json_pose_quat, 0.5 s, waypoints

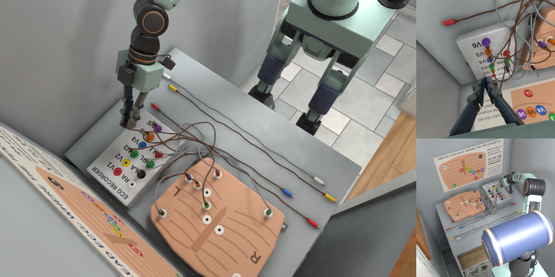R 680 -236 151, 58 -1 -81, 3 100 0, 10. Base. Camera 800 171 828, -28 -28 -92, -61 79 -5
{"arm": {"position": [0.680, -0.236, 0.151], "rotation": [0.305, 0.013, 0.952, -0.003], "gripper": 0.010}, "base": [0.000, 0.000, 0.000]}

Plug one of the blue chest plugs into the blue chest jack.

{"arm": {"position": [0.645, -0.244, 0.174], "rotation": [0.274, -0.028, 0.961, -0.020], "gripper": 0.000}, "base": [-0.001, 0.000, 0.000]}
